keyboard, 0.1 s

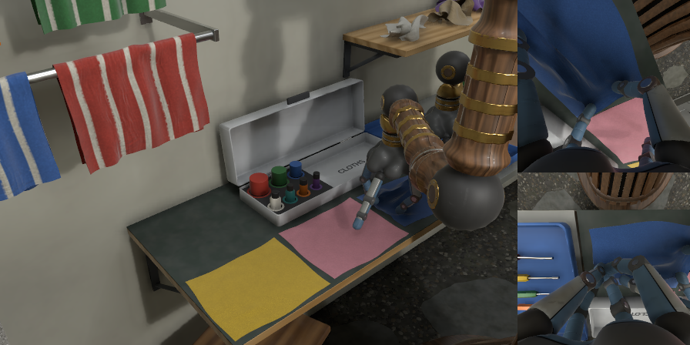R 454 707 1160, -1 100 0, -99 -1 14, 0, tips 0 -6 182, 13 0 171, 0 7 182, -11 2 173. L 299 743 1050, 0 100 0, 75 0 -67, 50, tips 0 35 179, 146 0 157, 1 -35 179, -146 0 158. Base. Camera 1541, -2 52 86, 100 5 0

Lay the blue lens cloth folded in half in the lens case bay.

L> r1 z28
